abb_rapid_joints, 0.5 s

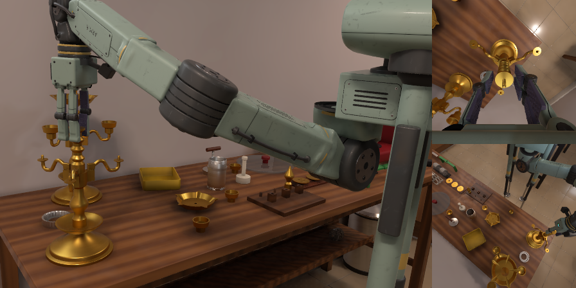R joints -69 109 72 77 74 111 149, 710 251 275, 0 0 -100, -29 96 0, 42. Torso joints 596. Base. Camera 42 813 467, 49 -84 -24, -85 -52 6
MoveAbsJ [-68.8,109.1,72.0,77.3,74.1,110.9,148.8], vmax, fine, tool0;
g_MoveTo 41.7;
Set_torso [596.3];
Set_base [0.0,0.0,0.0];

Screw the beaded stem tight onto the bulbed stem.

MoveAbsJ [-70.1,114.0,77.8,77.3,68.4,106.3,88.7], vmax, fine, tool0;
Set_base [-0.1,0.0,0.0];
